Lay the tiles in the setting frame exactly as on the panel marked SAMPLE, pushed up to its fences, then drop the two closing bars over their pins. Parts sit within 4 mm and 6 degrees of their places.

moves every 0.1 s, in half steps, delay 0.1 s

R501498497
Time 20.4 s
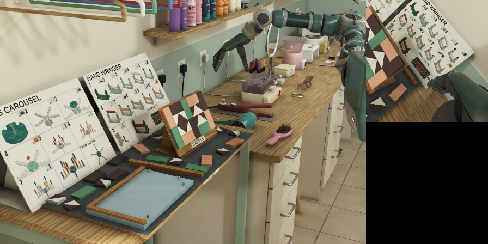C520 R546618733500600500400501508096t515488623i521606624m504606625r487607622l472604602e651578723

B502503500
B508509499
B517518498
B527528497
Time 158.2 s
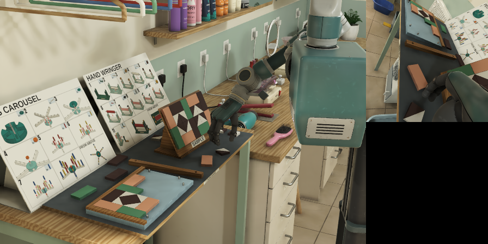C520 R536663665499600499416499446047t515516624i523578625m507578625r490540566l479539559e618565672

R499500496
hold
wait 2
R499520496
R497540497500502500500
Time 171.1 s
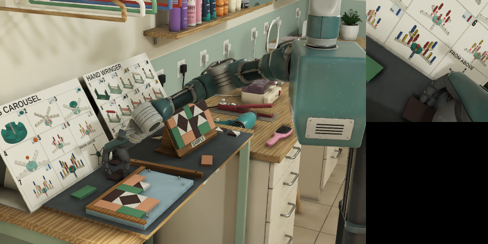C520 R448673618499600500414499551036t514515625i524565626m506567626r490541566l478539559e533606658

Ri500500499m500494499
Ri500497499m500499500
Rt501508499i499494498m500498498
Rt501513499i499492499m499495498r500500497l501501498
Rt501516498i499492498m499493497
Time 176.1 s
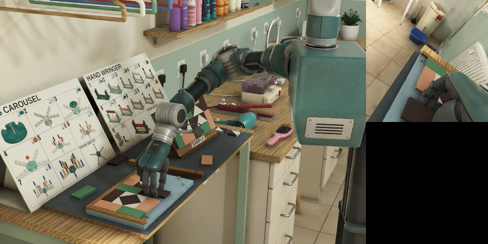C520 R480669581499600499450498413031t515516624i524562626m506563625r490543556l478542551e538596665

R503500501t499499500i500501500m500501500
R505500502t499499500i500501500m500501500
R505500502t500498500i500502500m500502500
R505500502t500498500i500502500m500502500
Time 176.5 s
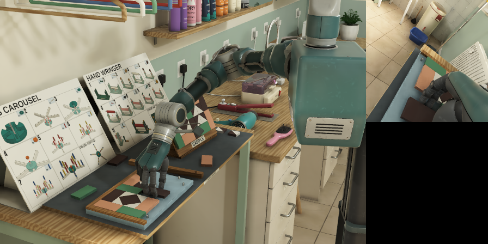C520 R480669581499600499450499413034t514515624i525564626m507565626r490543556l478542551e538596665

R505500502498500501500t500495500i500507500m500507500r500499501l500499501
R507496502489500506500t501495500i499511500m500510500r500498504
R508494504479500512500t501496500r500499503l501498505e535500521
R510492503472500517500r500499507l501499504
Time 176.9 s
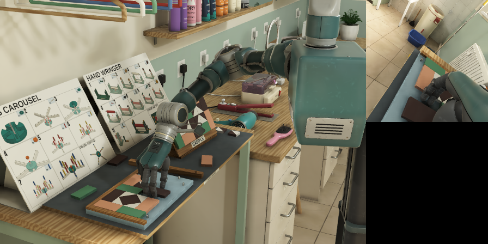C520 R481669582497600494450493413046t514511624i524572626m507573626r490541558l478541552e541596667

R507492502472500517500t501500500r500499505l501498504
R500496489483500511500r500499505l500500504
R490500478t502501500r500500502l500500504
R486502469498500501500r500500502l500500502
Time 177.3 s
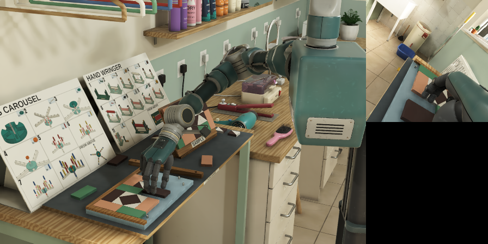C520 R481667582488597479452476416050t515510624i524576626m507576626r490540564l478539558e547597670

R486502469t501502500l501500501
R491502476
R494502483t500503500
R498502490
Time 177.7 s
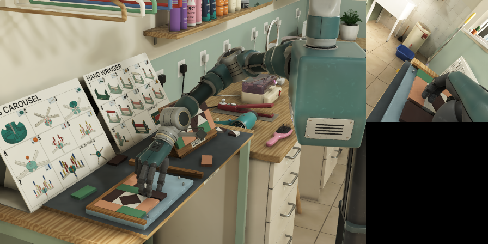C520 R478667577488597479452476416050t516511624i524576626m507576626r490540566l479539559e543598667

hold
Rt499502500
hold
Rt499502500
R504500499t499502500i500500499
R505494502
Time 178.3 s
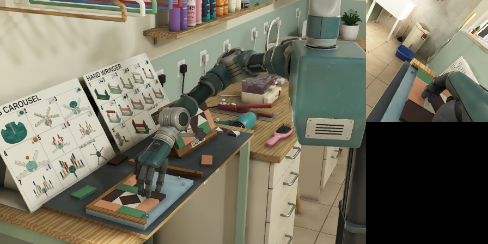C520 R478667576488597479452476416048t516513624i524576626m507576626r490540566l479539559e542599667

R510482511
R516462522
R526458542502500499500t500498500i500502500m500502499e543466529
R539474567504500499500t500499500e564466536
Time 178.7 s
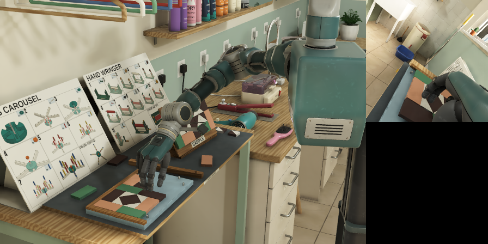C520 R480663580488597479452475416046t515514624i524576625m507576626r490540566l479539559e546597669

R551492588t500501500e587470539
R557500596505498496500t500502500
R555500597505498496500
R553500593505498496500
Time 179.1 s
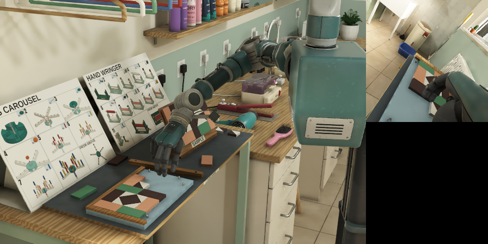C520 R490661599489598482452479415048t515515624i524577625m507578625r490540566l479539559e561590677

R554502595505500496500t500501500
R555500597506500498500
R553500598506498498500
R553500598505498496500
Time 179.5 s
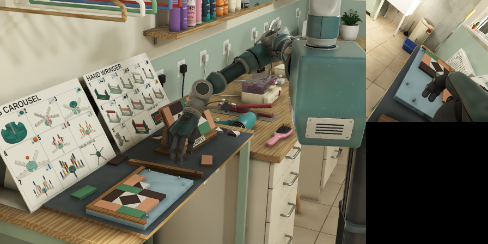C520 R501661619491598485451482414047t515515624i524577625m507578625r490540566l479539559e579584680

R553500598505498496500
R555500597505500496500
R555500597506500498500
R555500597506500498500
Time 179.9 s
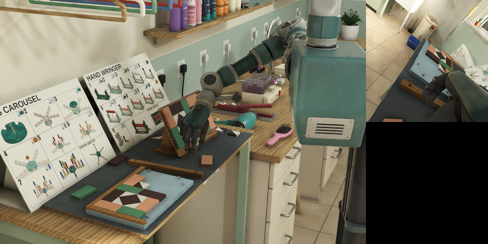C520 R512661640493599488452486414047t515516624i524577625m507578625r490540566l479539559e592577680

R555500597505498496500e542482493
R555500597505498496500e538490493
R553500598505498496500
R553500598505500496500
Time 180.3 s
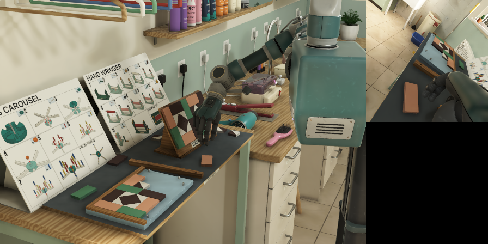C520 R523661661495599491452489413047t515516624i524577625m507578625r490540566l479539559e601572678

R555502597507500495500
R555500597
R555500597506498498500
R553500598506498498500
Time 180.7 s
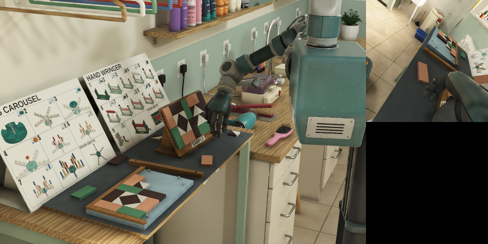C520 R534661681497600494452493412047t515516624i524577625m507578625r490540566l479539559e605571677

R553500598507500495500
R552500596505500496500
R545504583505498496500
R533512560
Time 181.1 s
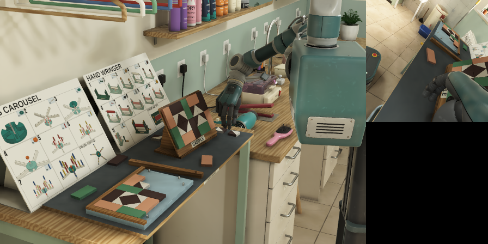C520 R545661702498600497453496412047t515516624i524577625m507578625r490540566l479539559e604571677

R522516537504500499500
R510510516
hold
hold
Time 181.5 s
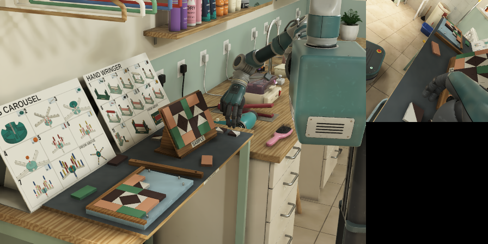C520 R549663709499600498453498412047t515516624i524577625m507578625r490540566l479539559e600573678

hold
hold
R501520496
R501540496500502500500
R501544496
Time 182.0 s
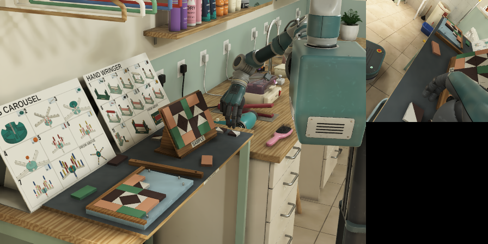C520 R549664709499600499453498412047t515516624i524577625m507578625r490540566l479539559e600574679

R501534497
R501524497
R501514497
R502508495
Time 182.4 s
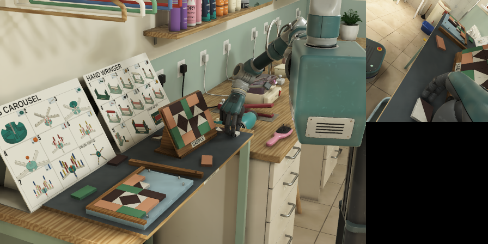C520 R549672709499600499452498412047t515516624i524577625m507578625r490540566l479539559e596576679

hold
R501508497
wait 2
Rt500502500i500498500m500498500
Rt500504500i500496500m500496500
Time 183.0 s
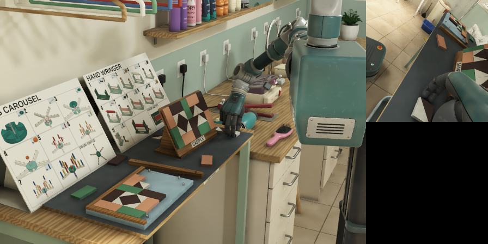C520 R549672709499600500452499412046t515516624i524577625m507578625r490540566l479539559e595576679

hold
Ri500496500m500496500
Rt500504500i500496500m500496500
Ri500496500m500496500
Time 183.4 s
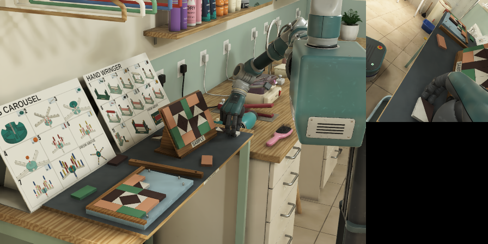C520 R549672709499600500452500412040t515518624i524573625m507573625r490540566l479539559e595576679

Rt500499500i500496500m500496500
Ri500496500m500496500
Ri500496500m500496500
Ri500496500m500496500
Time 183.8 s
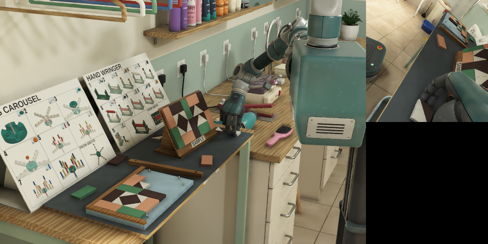C520 R549672709499600500452499412037t515516624i524569625m507568625r490540566l479539559e595577679

Ri500495500m500496500
Rt500501501i500495500m500496500
Ri500494500m500495500
Ri500493499m499500500
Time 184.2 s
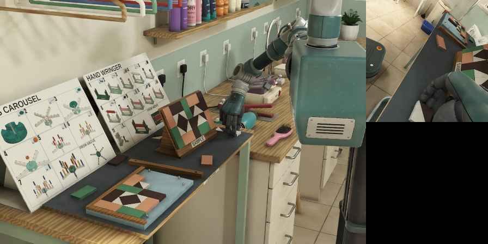C520 R549672709499600499452499412035t515515624i524567626m507564625r490540566l479539559e595577679

Ri500493500
Rt500505500i499497499m500498499
Rt500510499i499496499m500495499r500500498l500500499
Rt501515498i498494498m500493498r500500497l500500497
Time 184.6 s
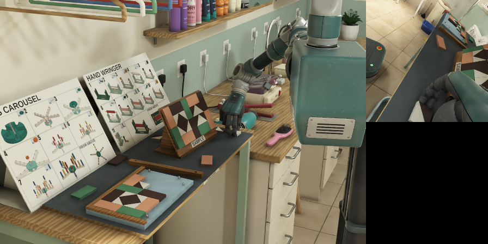C520 R549672709499600499452499412033t515516625i524564626m506564625r490540566l479539559e595577679

Rt501515498i499493498
Rt501516498i499491498m500493498r500500497
Rr500500497l501501498
Rl501501498
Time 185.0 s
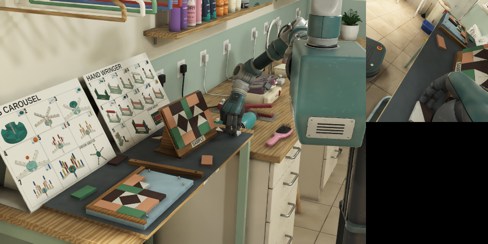C520 R549672709499600499452499412031t515517624i524564626m506563625r490540562l479539556e595577679

Rm499493497r500500497l501501498
R501506496l500500498
R501488496r500501497l500500498
R498466490500502500500
R487442471500510500500r500501498l500501498
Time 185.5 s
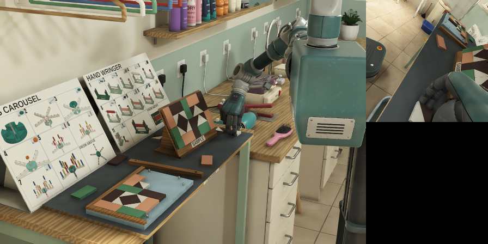C520 R549672709499600499452499412031t515517625i524563626m506563625r490540559l479540553e596576679

R472432446500518500500
R457452422498528501500
R445480407498536501500r500501499l500501499
R439496399498538501500
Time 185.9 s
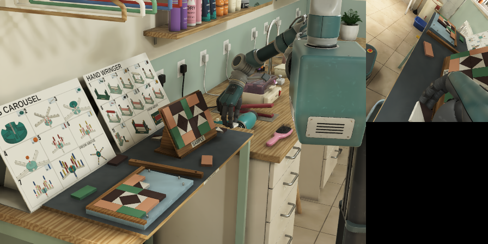C520 R544661700499600499442499418031t515517625i524563626m506563625r490541557l478541552e606570677

R437498397500540500500
R439498397501540502500t502516497r499502499
R439498399501540502500
R439498399500540500500
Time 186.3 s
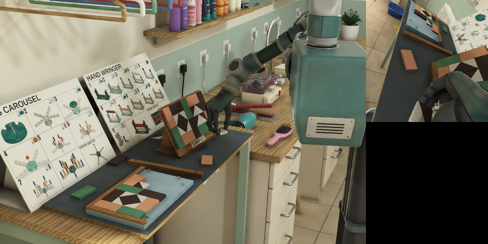C520 R531661680499600499422499437031t515517625i524563626m506563625r490542556l478542551e610565675

R442498404500538500500
R455498425498528501500
R471498449499520503500
R479498465499514503500
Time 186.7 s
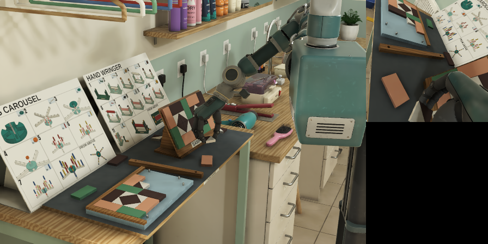C520 R520661662499600500409499458031t515517624i524563626m506563625r490543556l478542551e604561676

R482500468500512500500
R482500464500512500500
R482500462500512500500e472496504
R479498454498514501500
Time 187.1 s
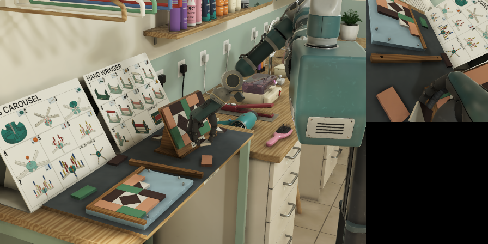C520 R516661656499600500406499467031t515517624i524563626m506563625r490543556l478542551e597557677

R473498450498518501500
R469498445500520500500
R467500446500522500500
R460500432502526499500
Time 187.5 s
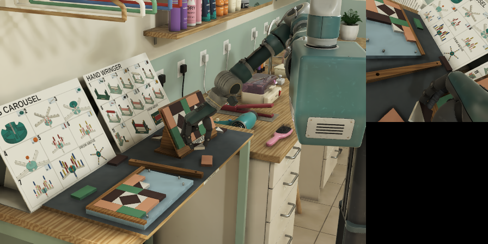C520 R510661647499600499402499478031t515517624i524563626m506563625r490543556l478542551e596566678

R449500414502534499500
R440498401501538502500
R438498399501540502500
R438498401500540500500
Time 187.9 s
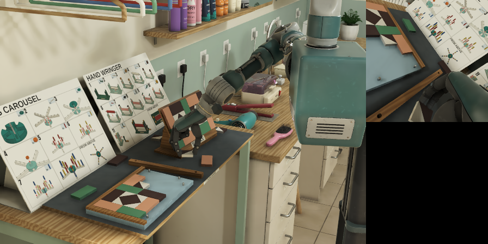C520 R500661631499600500400499500031t515517624i524563626m506563625r490543556l478542551e585583680

R438498401500540500500
R440498400500540500500
R443498402502538499500t500516498
R453506419502532499500e398570425
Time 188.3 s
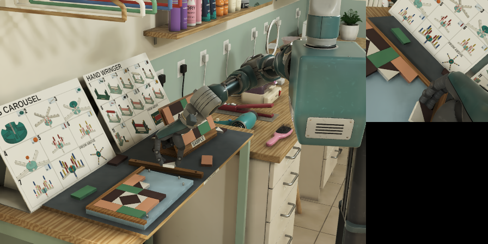C520 R487661610498600500404499528031t515517624i524563626m506563625r490543556l478542551e560608671

R468518441502522499500
R484516468502512499500
R497508486
hold
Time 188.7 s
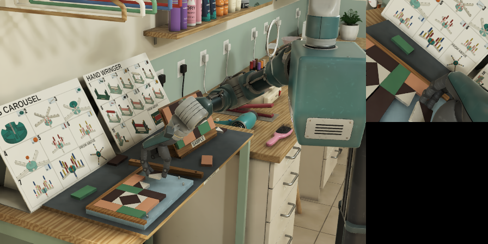C520 R479663598499600501410499544031t515517625i524563626m506563625r490543556l478542551e544619658

R502500499
hold
R497510499
R492522501
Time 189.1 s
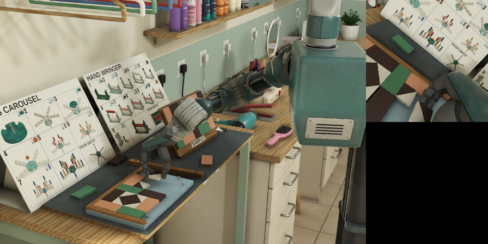C520 R479663598499600501410499544031t515517625i524563626m506563625r490543556l478542551e544620658

R494528502500498500500
R498524501
R500516500
R501508497
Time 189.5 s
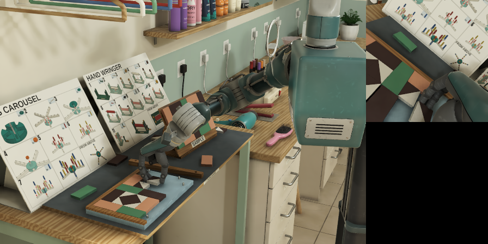C520 R478668598499600501410499543031t515517625i524563626m506563625r490543556l478542551e545621658

R500502494
R499500492t502515498i498493498m500494498
R502500493t501507499i499497499m500497499
R505500496t500499500i501500500m500501500
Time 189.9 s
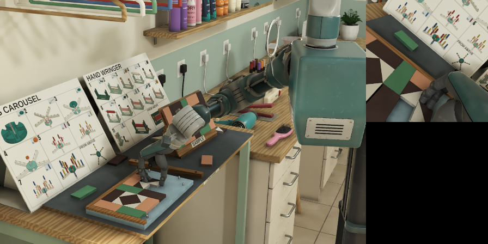C520 R477669598499600501410499543031t515517625i524563626m506563625r490543556l478542551e545622657

R507500495i501501500
R507500495t500498500i500502500m500502500
R509500495t500498500i500502500m500502500
R509498495t500496500i500504500m500504500
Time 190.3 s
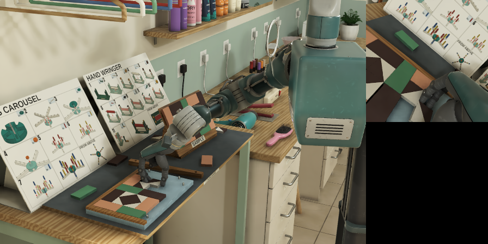C520 R478669597499600501410499543035t515515625i525565626m506565626r490543556l478542551e545622657

R508496497505500509500t500495500i500512499m500510500r500498504l500498504
R508494499509500520500t500497500i499513499r500499503l500499503
R510492498512500527500t500502500i499509499r500498507l501498506
R511492500513500529500t500504500i499501500r500499504
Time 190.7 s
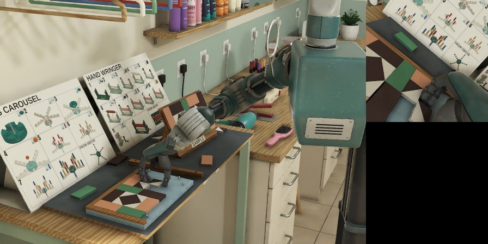C520 R479669597493600504410492543048t515511625i524575626m506573626r490542558l478540553e546623657

R501494504510500522500i500497500r500500504l500500503
R486498507506500511500t500503499r500500502l500500502
R476500509r500500502l500500502e492490503
R474500510t500501500r500500502e491488503
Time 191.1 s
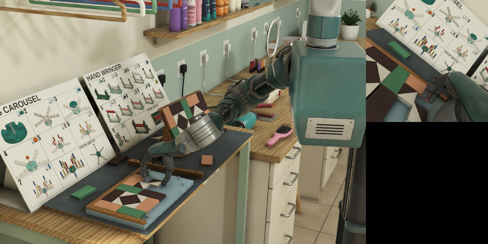C520 R478668598479597510412476542046t515515625i524576625m506575626r490541563l478540557e548624657

R479498508r500500502
R485498505r500499501
Rr500499501
R497500499
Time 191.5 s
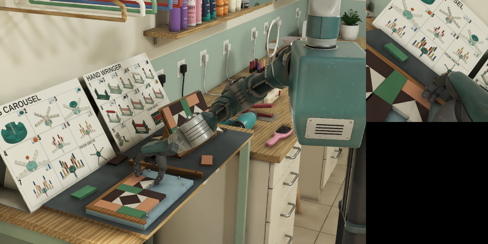C520 R474668600479597511412476542045t515515624i524575625m506575626r490541565l478540559e547622657

hold
hold
R507494495
R511486494
R508462499500502500500
